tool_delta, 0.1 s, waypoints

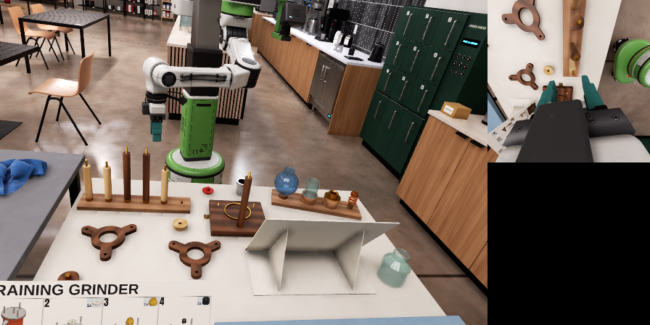R -240 495 1062, 0 100 0, -35 1 94, 50. Base. Camera 818, 7 47 88, 99 -15 0

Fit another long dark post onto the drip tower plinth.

R525515521500501484500 B500500500
